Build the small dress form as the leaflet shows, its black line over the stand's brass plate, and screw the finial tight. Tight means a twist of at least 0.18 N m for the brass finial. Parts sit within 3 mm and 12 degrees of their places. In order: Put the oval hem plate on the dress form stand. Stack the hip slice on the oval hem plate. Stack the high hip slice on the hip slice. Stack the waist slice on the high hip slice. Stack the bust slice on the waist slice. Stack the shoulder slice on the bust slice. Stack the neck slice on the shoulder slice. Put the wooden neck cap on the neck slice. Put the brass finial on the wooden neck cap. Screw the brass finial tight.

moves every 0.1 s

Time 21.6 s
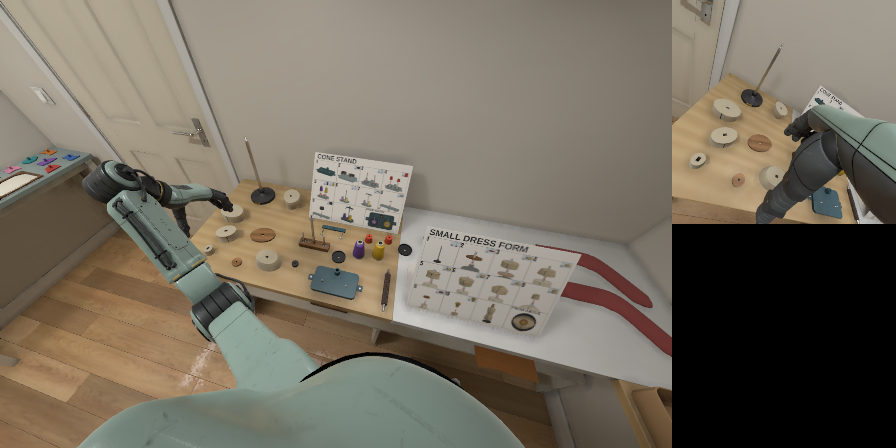C546 R399625378500600500546500589115t519487648i527625649m505626650r484626645e443617303 E528548

hold
R500498500
R500495500e500495500
R500490500e500490500
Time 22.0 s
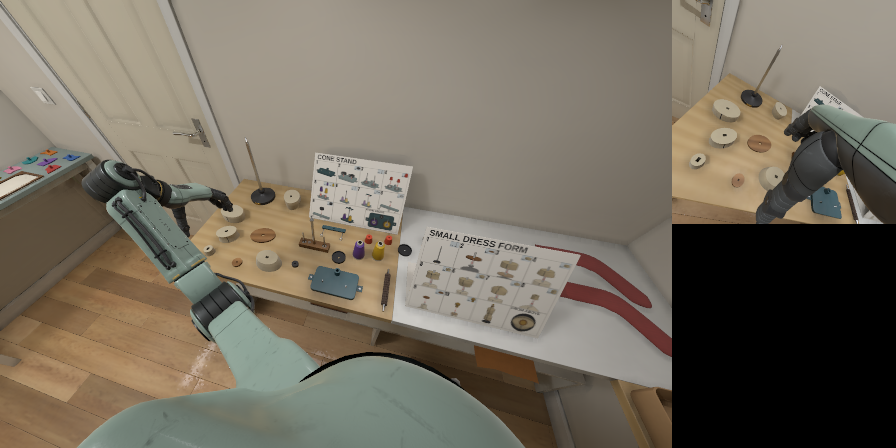C546 R399625378500600500546500589115t519487648i527625649m505626650r484626645e443617303 E528548

R500486500e500486500
R501482499e500483500
R501477499e500479500
R500474500e499476501
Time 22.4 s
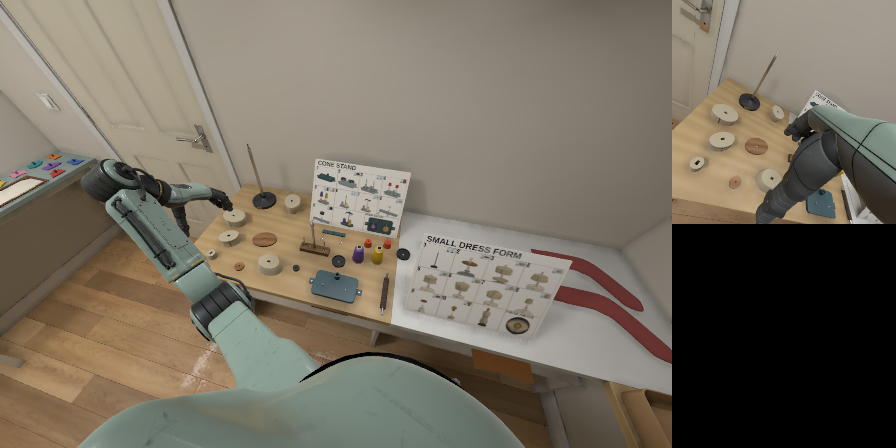C546 R399624378500600500546500589115t519487648i527625649m505626650r484626645e443618303 E528548

R500475500e499477501
R500479500e500480500
R500481500e500481500
R500482500e500481500
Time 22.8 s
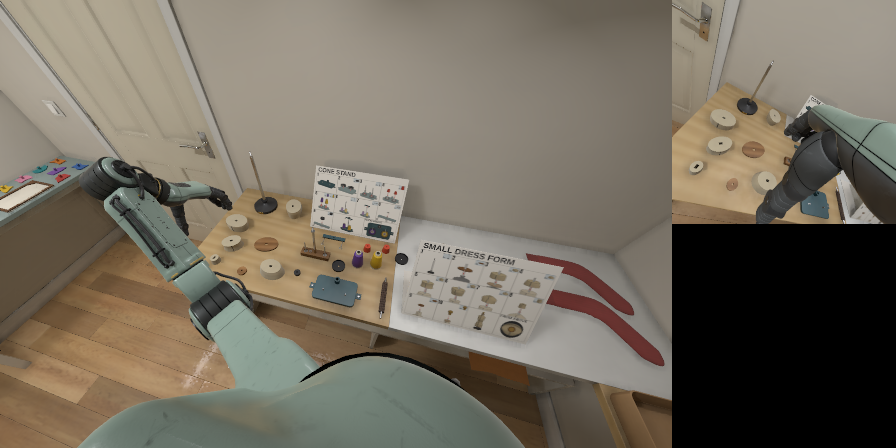C546 R399623378500600500546500589115t519487648i527625649m505626650r484626645e442617303 E528548

R500480500e500480500
R500481500e500481500
R500481500e500482500
R501482500e500482500
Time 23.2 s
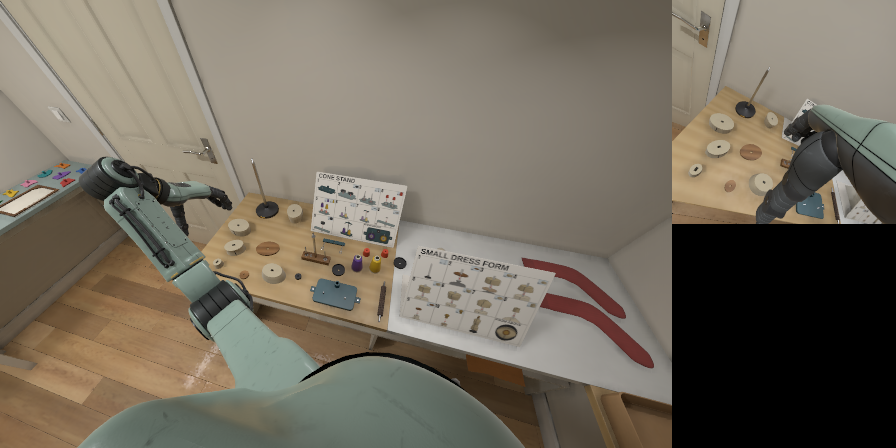C546 R399623378500600500546500589115t519487648i527625649m505626650r484626645e442616303 E528548

R501481500e501481500
R500480500e500480500
R500480499e500481500
R500481499e500481500
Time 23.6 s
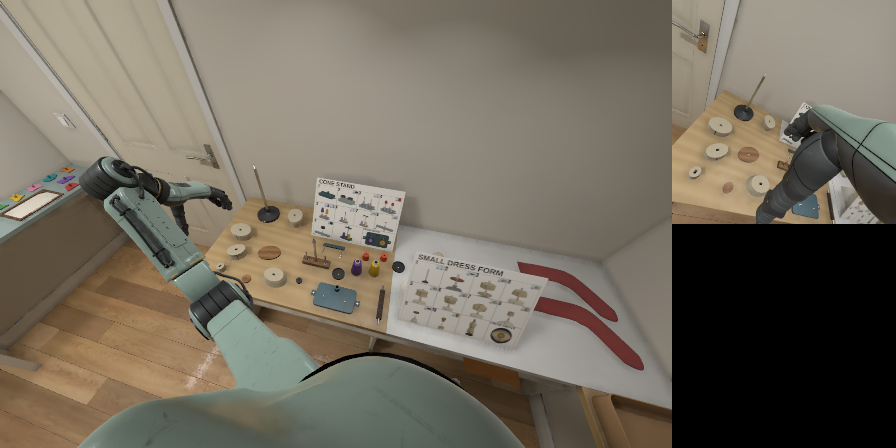C546 R399623378500600500546500589115t519487648i527625649m505626650r484626645e442616303 E528548

R500481500e500480500
R500480500e500480500
R500481500e500481500
R500481500e500481500
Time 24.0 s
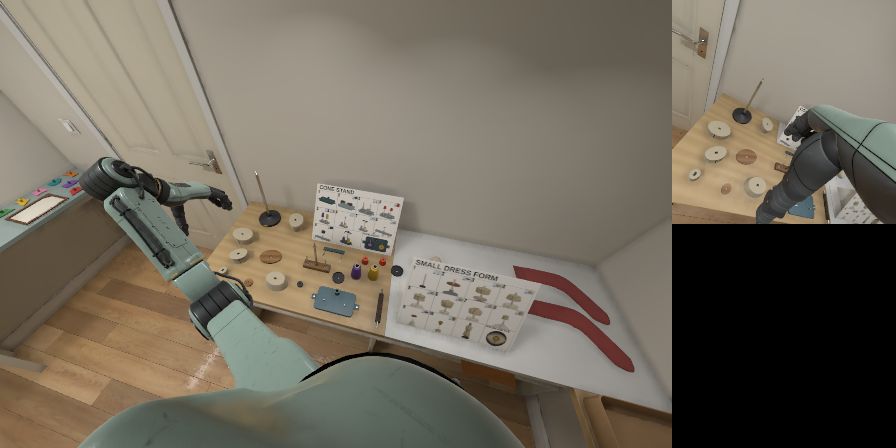C546 R399623378500600500546500589115t519487648i527625649m505626650r484626645e442617303 E528548

R501481500e501481500
R501479500e500480500
R500480500e500480500
R500480500e500480500
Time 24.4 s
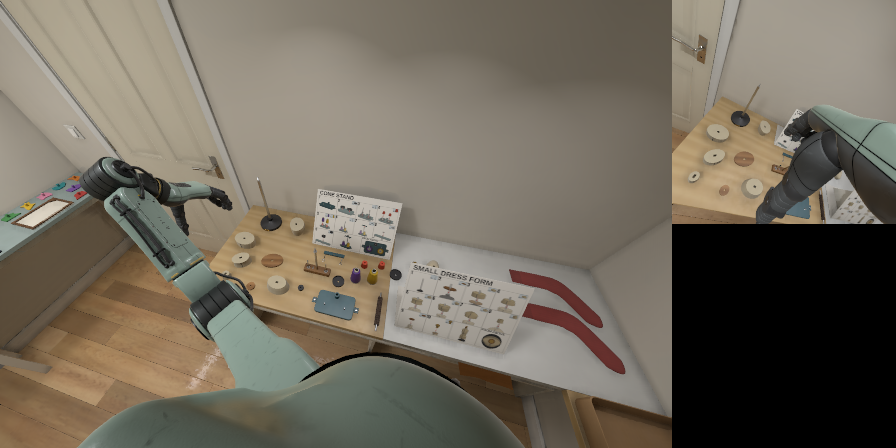C546 R399623378500600500546500589115t519487648i527625649m505626650r484626645e442617303 E528548

R500481500e500481500
R500483500e501482499
R500486500e502483498
R500491499e501489499
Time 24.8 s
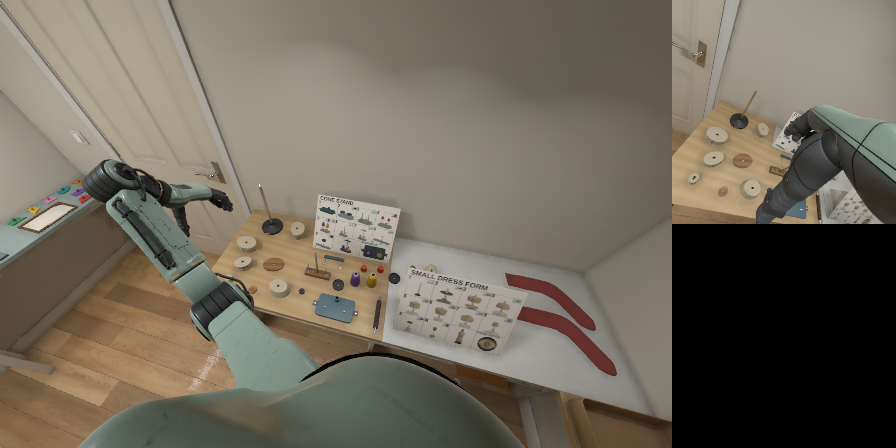C546 R399625378500600500546500589115t519487648i527625649m505626650r484626645e443617303 E528548

Re501497499
R501499500
hold
hold
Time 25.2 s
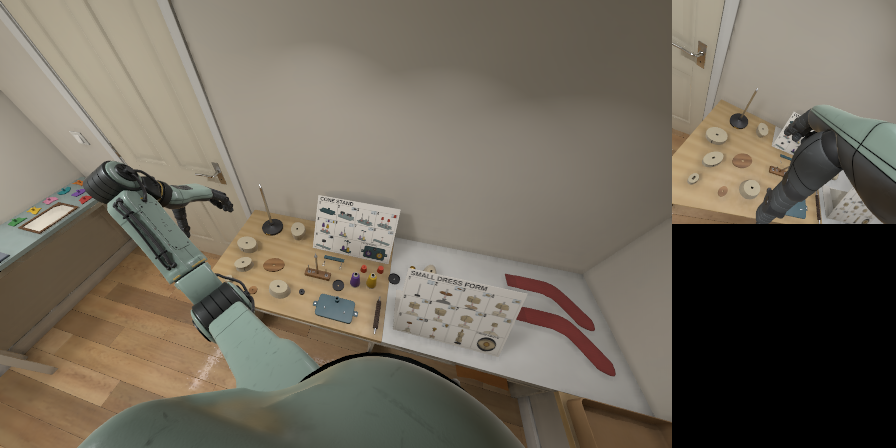C546 R399625378500600500546500589115t519487648i527625649m505626650r484626645e443617303 E528548

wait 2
Ri499500500m500494500r500499500
Ri496500500m500466495r500479501
Ri494500500m501437471r500444487
Ri494500499m502439450r502426452
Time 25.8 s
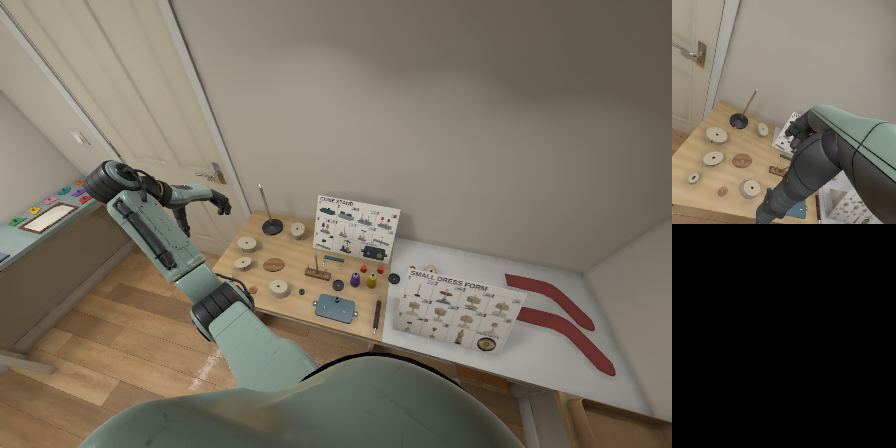C546 R399625378500600500546500589101t519487648i524625649m505590643r483601645e443617303 E528548

Rm503463448r503448440
Rm502488468r503478453
Rr501497480
R500500500m500499496r500499492
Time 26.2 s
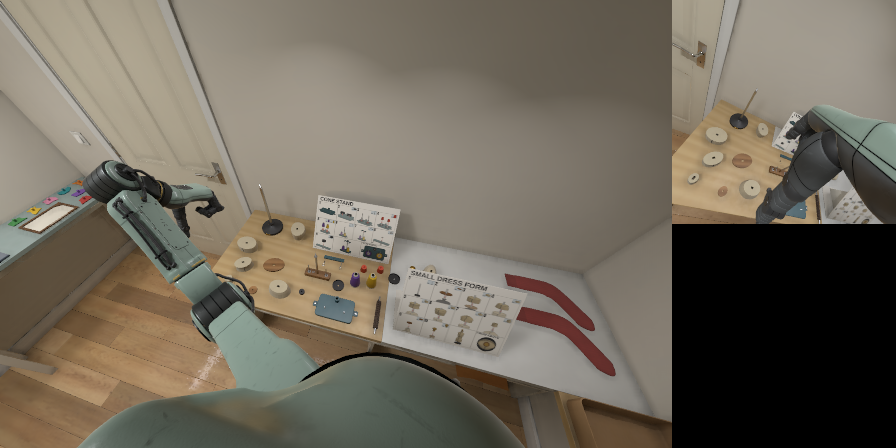C546 R399625378500600500546500589080t519487647i520620650m508553591r487548585e443617303 E528548

Rr500501495
B500500503
B499500508
B498500515
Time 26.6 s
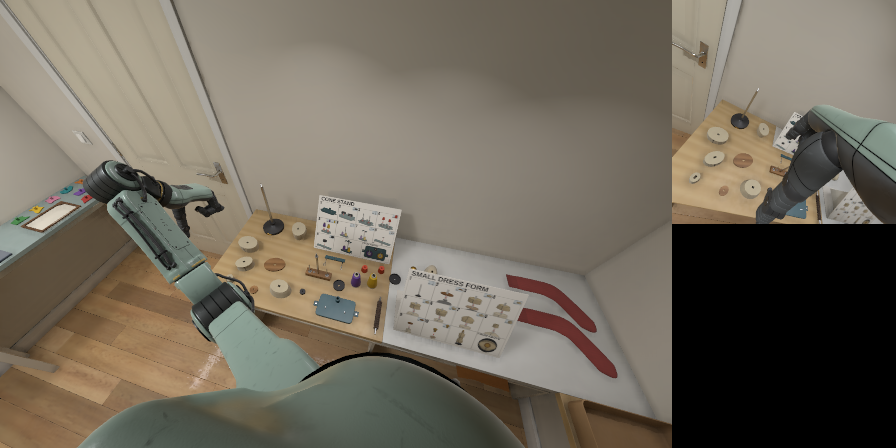C546 R399625378500600500546500589080t519487647i520620650m508552590r487549580e443617303 E528548

B498500521
R498499498 B497500527
B496500533
B496500539
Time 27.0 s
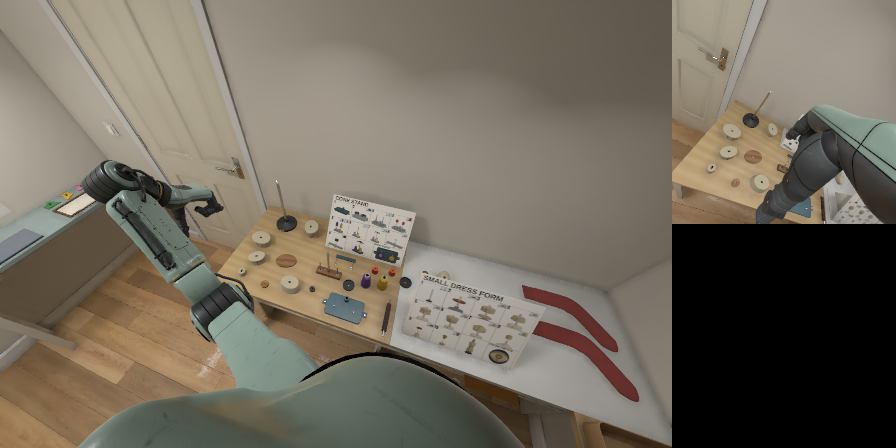C546 R399625378500600500546500589080t519487647i520620650m508552590r487549580e443617302 E528548

B496500544
B495500549
B494500553
R499500499 B494500556
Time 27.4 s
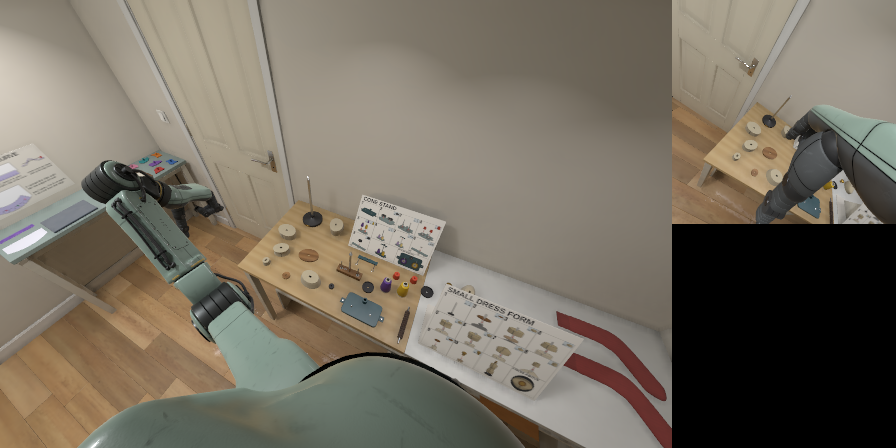C546 R399625378500600500546500589080t519487647i520620650m508552590r487549580e443617302 E528548

B493500560
B493500563
B493500565
B493500567
